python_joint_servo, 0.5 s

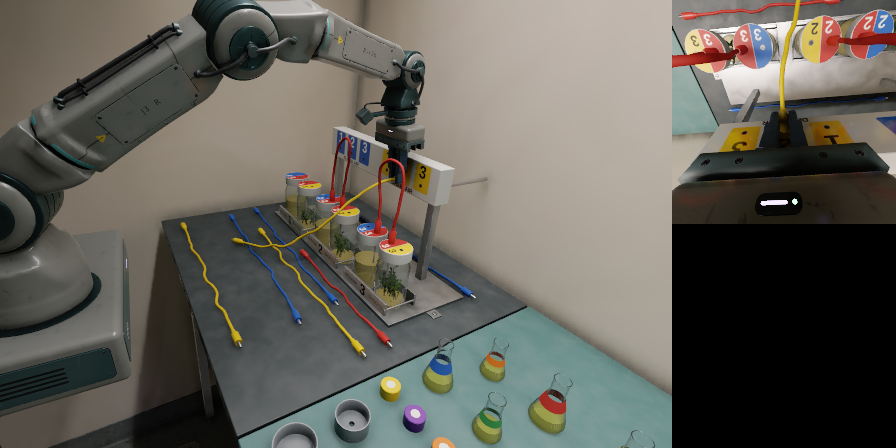R joints 9 51 26 56 -21 72 11, 733 39 240, 9 1 -100, -5 100 0, 12. Torso joints 596. Base. Camera 231 -598 495, 44 79 -43, 89 -46 6
arm.servo_j([0.149, 0.883, 0.457, 0.977, -0.374, 1.260, 0.186])
arm.gripper.move(0.012)
torso.move(0.596)
base.move(0.000, 0.000, 0.000)

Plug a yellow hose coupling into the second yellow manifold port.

arm.servo_j([0.141, 0.905, 0.454, 0.941, -0.384, 1.217, 0.183])
arm.gripper.move(0.000)
